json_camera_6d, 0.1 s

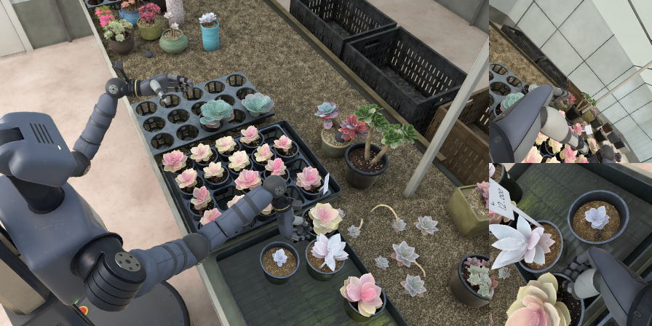R 211 233 1306, 78 31 54, -40 92 5, 10, tips 15 34 125, 21 58 126, 4 59 125, -12 60 122, -28 61 109. L -224 -242 1317, 82 48 -33, -58 65 -49, 96, tips 15 12 123, 21 -106 124, 4 -106 125, -13 -107 122, -28 -104 102. Camera 1903, 0 -64 -77
{"right": {"position": [0.211, 0.233, 1.306], "rotation": [0.484, 0.251, -0.838, -0.397, 0.917, 0.046], "gripper": 0.010, "thumb": [0.015, 0.034, 0.125], "index": [0.021, 0.058, 0.126], "middle": [0.004, 0.059, 0.125], "ring": [-0.012, 0.060, 0.122], "little": [-0.028, 0.061, 0.109]}, "left": {"position": [-0.224, -0.242, 1.317], "rotation": [0.023, -0.593, -0.805, -0.578, 0.648, -0.495], "gripper": 0.096, "thumb": [0.015, 0.012, 0.123], "index": [0.021, -0.106, 0.124], "middle": [0.004, -0.106, 0.125], "ring": [-0.013, -0.107, 0.122], "little": [-0.028, -0.104, 0.102]}}

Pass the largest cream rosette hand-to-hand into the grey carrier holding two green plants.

{"right": {"position": [0.212, 0.235, 1.307], "rotation": [0.484, 0.252, -0.838, -0.397, 0.917, 0.046], "gripper": 0.006, "thumb": [0.015, 0.033, 0.125], "index": [0.021, 0.052, 0.126], "middle": [0.004, 0.054, 0.125], "ring": [-0.012, 0.054, 0.122], "little": [-0.028, 0.056, 0.109]}, "left": {"position": [-0.224, -0.242, 1.317], "rotation": [0.023, -0.593, -0.805, -0.579, 0.648, -0.495], "gripper": 0.096, "thumb": [0.015, 0.012, 0.123], "index": [0.021, -0.106, 0.124], "middle": [0.004, -0.106, 0.125], "ring": [-0.013, -0.107, 0.122], "little": [-0.028, -0.104, 0.102]}}
